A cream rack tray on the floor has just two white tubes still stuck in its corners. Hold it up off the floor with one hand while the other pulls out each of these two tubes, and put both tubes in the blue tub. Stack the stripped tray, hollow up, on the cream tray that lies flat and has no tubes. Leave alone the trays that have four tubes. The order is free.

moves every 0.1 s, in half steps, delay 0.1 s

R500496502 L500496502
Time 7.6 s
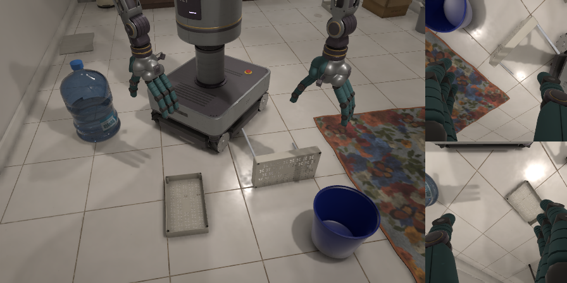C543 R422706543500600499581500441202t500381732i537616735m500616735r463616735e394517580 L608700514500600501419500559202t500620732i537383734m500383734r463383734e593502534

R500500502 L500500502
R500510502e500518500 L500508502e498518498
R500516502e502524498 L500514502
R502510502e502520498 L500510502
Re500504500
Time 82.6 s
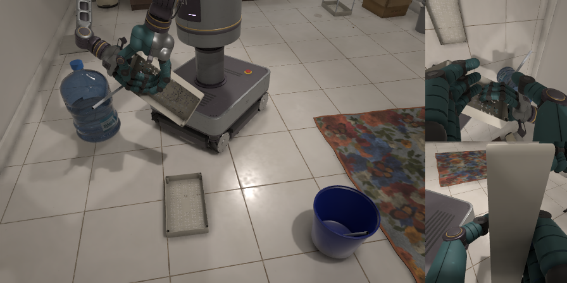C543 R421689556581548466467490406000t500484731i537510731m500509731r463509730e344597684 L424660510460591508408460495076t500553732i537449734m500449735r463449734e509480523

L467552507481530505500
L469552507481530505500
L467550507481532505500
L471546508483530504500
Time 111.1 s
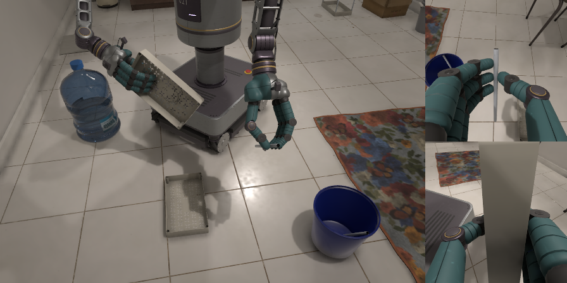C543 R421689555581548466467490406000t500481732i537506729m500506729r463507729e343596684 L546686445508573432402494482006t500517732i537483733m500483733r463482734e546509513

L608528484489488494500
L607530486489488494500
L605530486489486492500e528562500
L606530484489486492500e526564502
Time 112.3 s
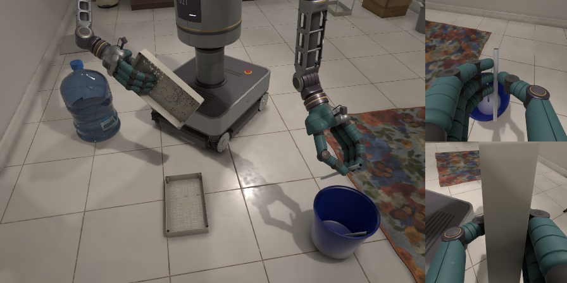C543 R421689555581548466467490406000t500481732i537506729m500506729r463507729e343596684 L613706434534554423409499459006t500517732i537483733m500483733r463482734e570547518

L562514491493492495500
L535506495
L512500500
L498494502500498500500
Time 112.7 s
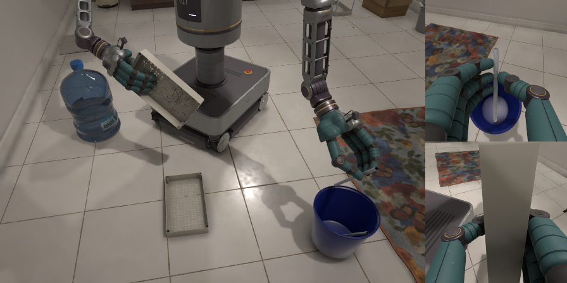C543 R421689555581548466467490406000t500481732i537506729m500506729r463507729e343596684 L624710432538550422410500456006t500517732i537483733m500483733r463482734e573557521

hold
hold
L500496500
L502510502
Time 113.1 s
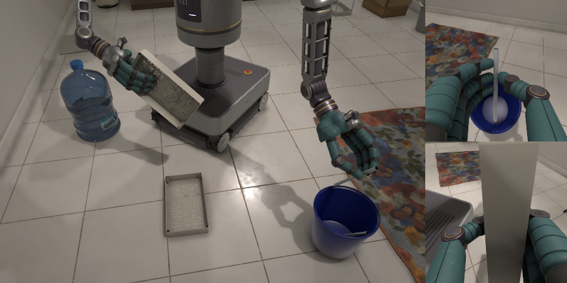C543 R421689555581548466467490406000t500481732i537506729m500506729r463507729e343596684 L623710432539550422411500455006t500517732i537483733m500483733r463482734e572557521

L501534504
L501560506
L501574506
L499582506
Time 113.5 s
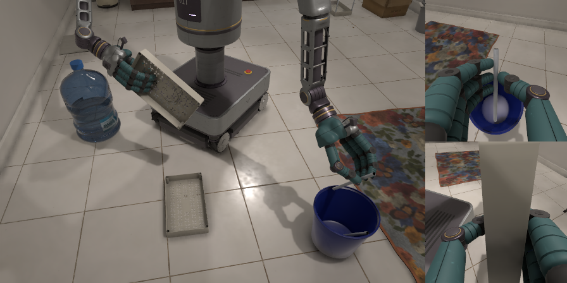C543 R421689555581548466467490406000t500481732i537506729m500506729r463507729e343596684 L624719432539550423411500455006t500517732i537483733m500483733r463482734e572565523

L499588504
L499586504
L499582504
L499570504
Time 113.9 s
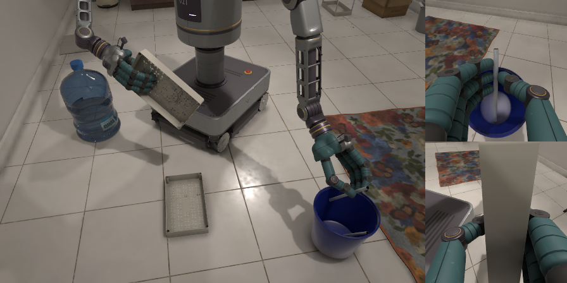C543 R421689555581548466467490406000t500481732i537506729m500506729r463507729e343596684 L624738432539550422411500455006t500517732i537483733m500483733r463482734e571586531

L499562504
L497550504
L499540504
L500524502
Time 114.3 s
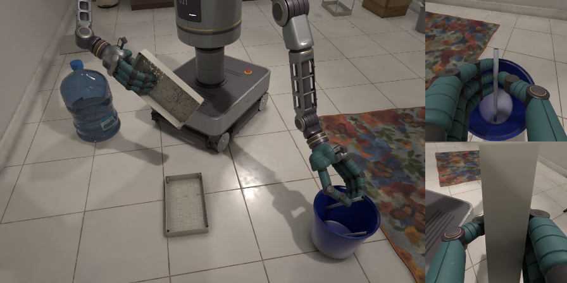C543 R421689555581548466467490406000t500481732i537506729m500506729r463507729e343596684 L624751433539550422411500455006t500517732i537483733m500483733r463482734e567605541

L500508502
hold
hold
hold
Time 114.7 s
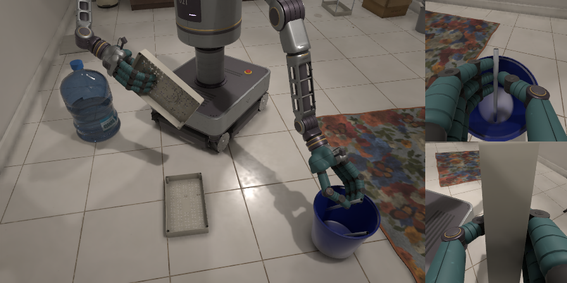C543 R421689555581548466467490406000t500481732i537506729m500506729r463507729e343596684 L624754433539550422411500455006t500517732i537483733m500483733r463482734e566611546

hold
hold
L498494502
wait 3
R496506497485492504500 L500490502t500492497i500504498m500505498r500505498
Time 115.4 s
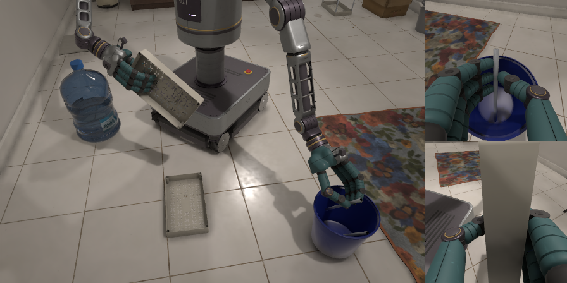C543 R421689555581548466467490406000t500481732i537506729m500506729r463507729e343596684 L623754433539550422411500455006t500517732i537483733m500483733r463482734e566611546

R491514491472486510500 L500488502t500501500i500501500m500501500r500501500
R490518488468482513500 L500486500i500499500m500499500r500499500
R490516488468482513500 L500486500t500501500i500499500m500498500r500498500
R492516489468482513500 L500482502t500501500i500498500m500497500r500497500
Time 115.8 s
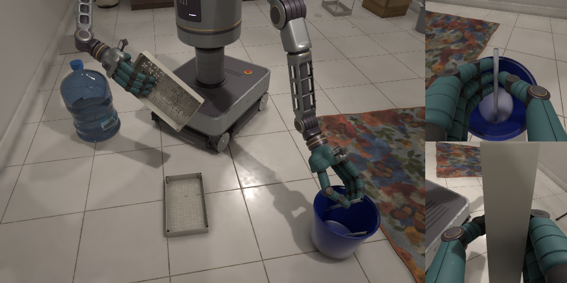C543 R420692554581548466476474406000t500481732i537506729m500506729r463507729e346600683 L623753433539550422411500455009t500519733i537482733m500482734r463482734e566609544

R492518489468482513500e516520486 L498474500t500502500i500497500m500497500r500497500
R492516489468484513500e509508479 L498454500t500512499i500490500m500491500r500491500e502446460
R492518489468484513500e500496474 L496432501t500516499i500485501m500486501r500486501
R489518490468484513500e500496474 L489410508t500515499i500486501m500487501r500487501
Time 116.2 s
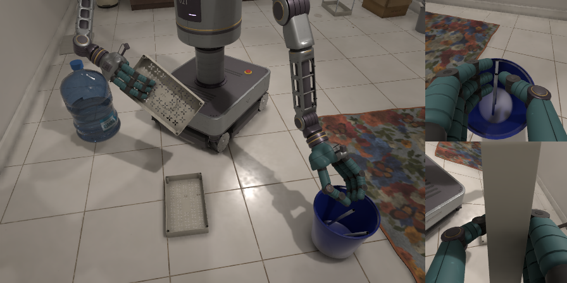C543 R418697551581547466494448415000t500481732i537506729m500506729r463507729e349603678 L623746433539550422410500455021t500525733i537476733m500476734r463476734e568596536

R490516488470482514500e506506477 L477402517i500492501m500493501r500493501
R489516490470482514500e504502474 L459402528502498502500t500504500i500498501m500498500r500498500
R492518489470484514500e504502474 L444408538503494507500
R492518489468484513500e506502477 L430422550505490509500i500501500
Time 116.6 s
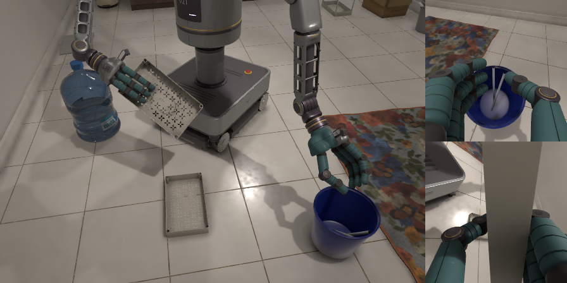C543 R416700548582547467509433427000t500481732i537506729m500506729r463507729e349604675 L619730437539551423411499455042t500536732i537465734m500466735r463466735e569576525

R491518491467482515500e506502475 L422438557506488513500
R489518490467482515500e504500474 L413458564508488515500
R490516488469484516500e503496470 L413466566508488515500
R492518489470484514500e508502475 L407472569508488515500
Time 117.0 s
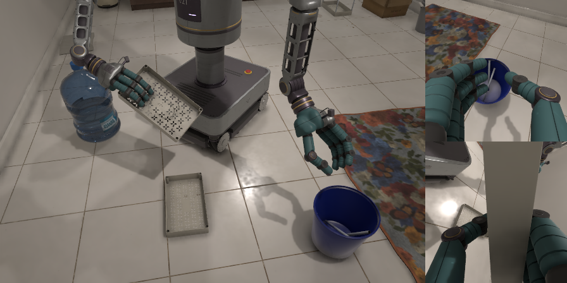C543 R414705546582547466525419447000t500481732i537506729m500506729r463507729e351605669 L604717449540558429415494448042t500536732i537466735m500466735r463466735e567554518

R490516488468484513500e508502473 L410472569508488515500
R492518489468482513500e509504471 L408474571508488515500
R492518489469484516500e510506473 L410472569508488515500
R494516489470484514500e510504471 L408474571510488516500
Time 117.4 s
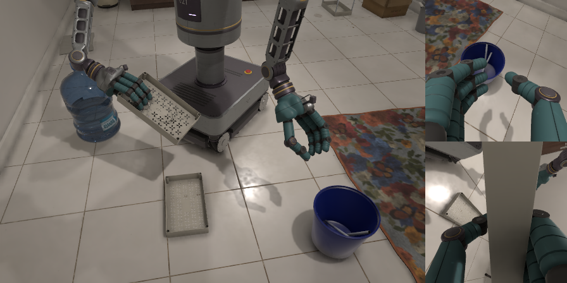C543 R412709543582547466538412471000t500481732i537505729m500506729r463507729e352605664 L585712463539566436421489440042t500536732i537466735m500466735r463466735e563542515

R491514491472484514500e510502473 L408472569509488518500
R493510495482490509500e507504483 L410474571509488518500
Re503502492 L410472569507490517500
R500496500 L410474571507490517500
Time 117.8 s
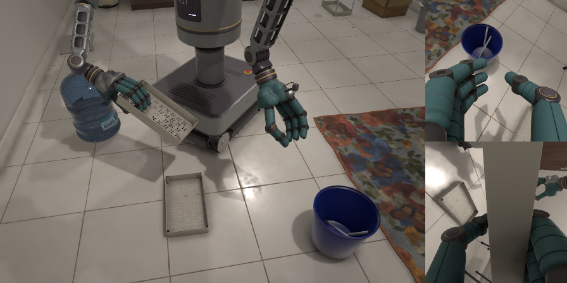C543 R411713541582547467548412493000t500481732i537505729m500506729r463507729e354606659 L567707478536574444428484432042t500536732i537466735m500466735r463466735e560533514

L412474572509490518500
L410474571509490518500
R500496502498500500500 L410472569509490518500
L410474571509492518500
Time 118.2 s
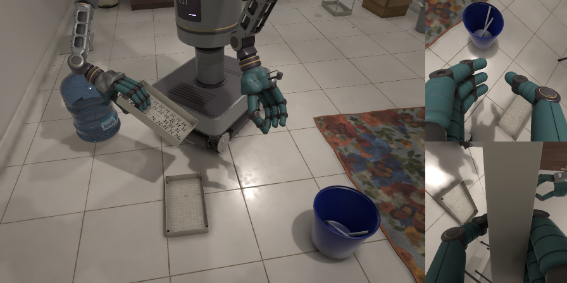C543 R411713541581548466548413493000t500481732i537505729m500506729r463507729e354606659 L548702493530581451435480426042t500536732i537466735m500466735r463466735e557527514

L410474571509492518500
L410474571509492520500
L410474571509492520500
L412474571509494520500
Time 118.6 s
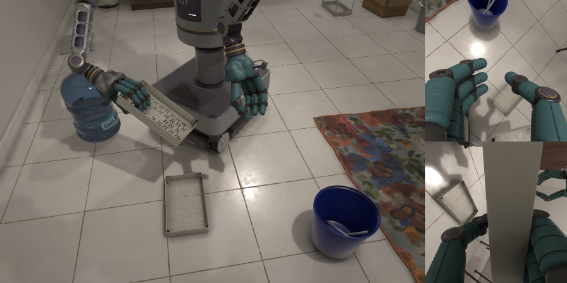C543 R410713541581547466548413493000t500481732i537505729m500506729r463507729e354606660 L530697507523588458443477421042t500536732i537466735m500466735r463466735e555523513

L412474573509494520500
L412474573509494522500
L412476573509494522500
L412476571509496522500
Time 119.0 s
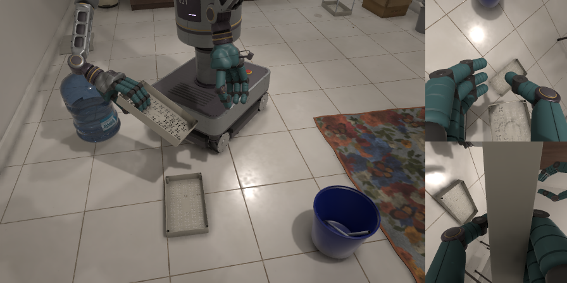C543 R410713541581547466548413493000t500481732i537505729m500506729r463507729e354606660 L509691524511593465452474416042t500536732i537466735m500466735r463466735e553522513

L412474572509496522500
L412474572509496522500
L412474572509498522500
L412476572507498523500
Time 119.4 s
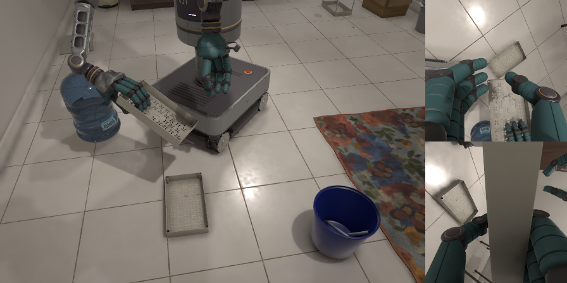C543 R410713541581547466548413493000t500481732i537505729m500506729r463507729e354606660 L493687537501595469458473414042t500536732i537466735m500466735r463466735e552525512

L414476572507498523500
L414478572507500523500e498554500
L412480572505502523500e492560497
L410486569505502523500
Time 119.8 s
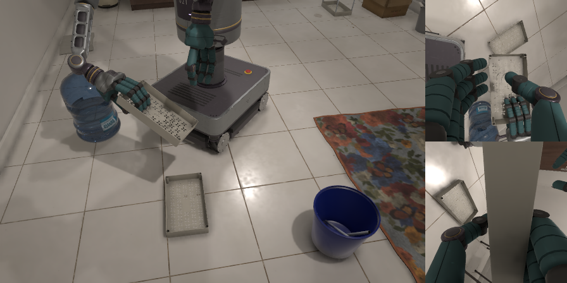C543 R410713541581547466548413493000t500481732i537505729m500506729r463507729e354606660 L475683552487596474463471412042t500536732i537466735m500466735r463466735e550533511

L409494567505502523500
L413508555505502523500
L423524543503502521500
L438540523502502516500
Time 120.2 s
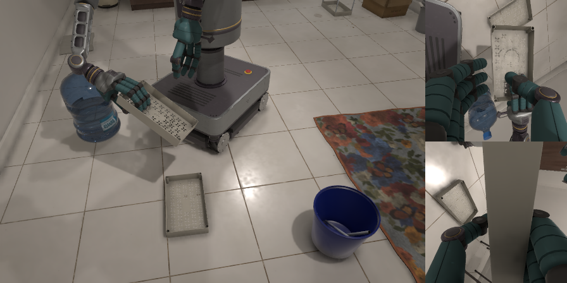C543 R410713541581548466548413493000t500481732i537505729m500506729r463507729e354606660 L454683566472593477468468411042t500536732i537466735m500466735r463466735e543553512

L456546507
L478532499501502506500
hold
hold
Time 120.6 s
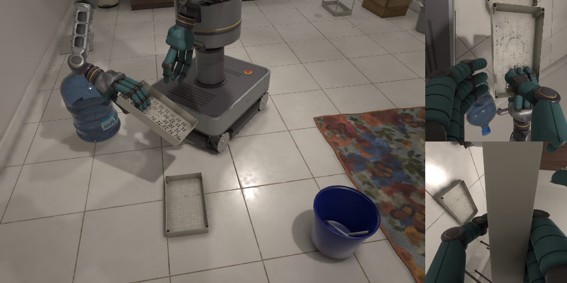C543 R410713541581548466548413493000t500481732i537505729m500506729r463507729e354606660 L445690568467591477469467411042t500536732i537466735m500466735r463466735e541561513

hold
hold
hold
R502494500 L502500500
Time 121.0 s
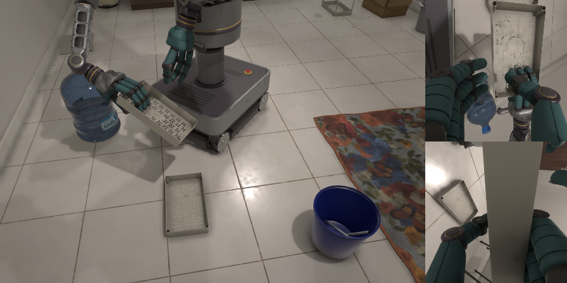C543 R410713541581547466548413493000t500481732i537505729m500506729r463507729e354606660 L445690568466591478469467411042t500536732i537466735m500466735r463466735e542560513

hold
L502500500
hold
hold
hold
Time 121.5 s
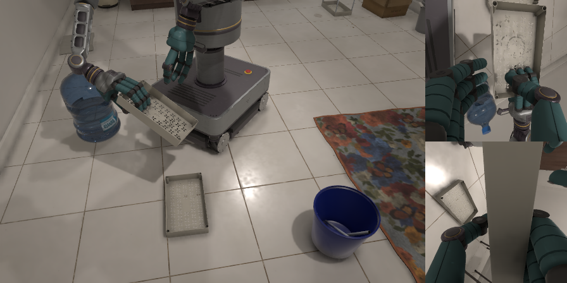C543 R411713541581547466548413493000t500481732i537505729m500506729r463507729e354606660 L446691568466591478469467411042t500536732i537466735m500466735r463466735e542561513

L494524499499498504500t500495500i500505500m500505500r500505500
L488552498499498508500t500494498i500503499m500503499r500503499
L483576495498496510500t500498500i500502500m500502500r500502500
L477580492498496512500t500497499i500501500m500501500r500502500
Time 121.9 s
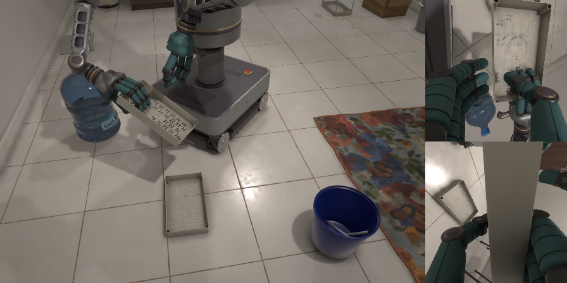C543 R411713541581547466548413493000t500481732i537505729m500506729r463507729e354606660 L443700567463590477472465411035t500532731i537469734m500469734r463469734e544570516

L473578490t500491497i500505499m500505499r500505499e501560522
L476568486t500499500i500501500m500501500r500501500e486540514
L476552486t500494498i500503499m500503499r500503499
L481540489t500504502i500498501m500498501r500499501
